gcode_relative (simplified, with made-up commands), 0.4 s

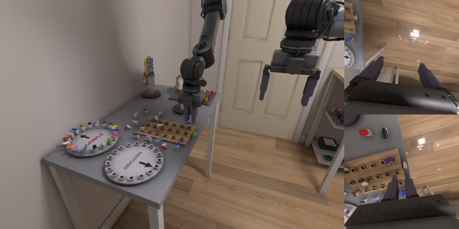R 117 -198 89, 0 0 -100, 6 100 0, 20. L 206 96 266, 0 0 -100, 0 100 0, 94. Base. Camera 772 13 477, -81 -36 -47, -40 92 -2

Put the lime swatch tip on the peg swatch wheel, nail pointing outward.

T1 G91 G1 X-12.1 Y15.5 Z-24.4 A-0.1 B0.2 C-0.3 S20.1
T2 G91 G1 X-4.5 Y4.2 Z-1.2
